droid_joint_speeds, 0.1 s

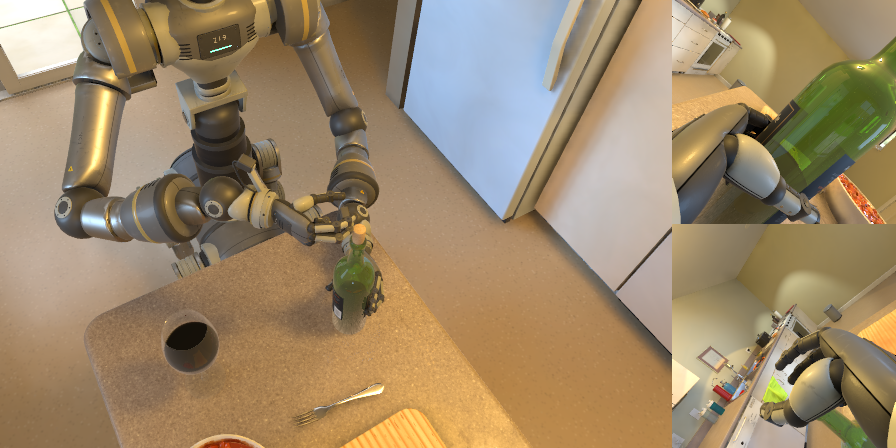R joints 66 35 -48 105 -136 27 -70, 652 12 366, 14 99 1, 99 -14 0, 34, tips 12 15 105, 20 64 105, -1 59 104, -8 34 55, -18 33 50. L joints 30 17 -33 88 -31 -9 141, 681 25 108, 50 -87 -1, -87 -50 -7, 79, tips 12 9 104, 17 -87 105, 3 -79 107, -11 -79 103, -23 -77 91. Torso joints 260. Camera 1110 -290 1080, -50 31 -81, 49 87 3

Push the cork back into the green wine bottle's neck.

[0.11, 0.36, -0.03, 0.09, 0.43, -0.10, -0.14, 0.56, 0.000, 0.000, 0.000, 0.000, 0.000, 0.000, 0.019, 0.011, 0.001, 0.000, 0.000, 0.000, 0.000, 0.000, 0.000, 0.00, 0.00, 0.00, -0.01, 0.00, 0.01, 0.00, 0.00, 0.000, 0.000, 0.000, 0.000, 0.000, 0.000, 0.000, 0.000, 0.000, 0.000, 0.000, 0.000, 0.000, 0.000, 0.000, 0.001]
